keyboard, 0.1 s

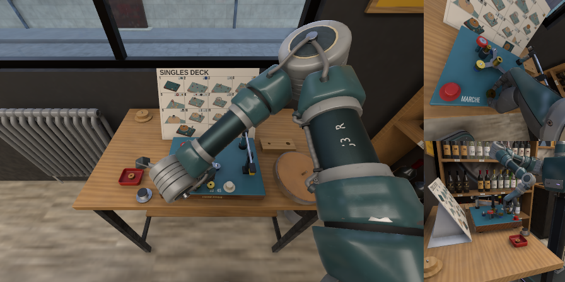R -47 480 278, 1 100 0, 40 0 92, 9, tips 15 30 124, 15 65 125, 7 44 67, -9 40 59, -21 40 54. Base. Camera 1345, 0 71 70, 100 0 0

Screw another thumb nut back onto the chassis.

> r8 w1 q1 x9 thumb 0 -2 1 index -1 2 1 ring 0 0 -1
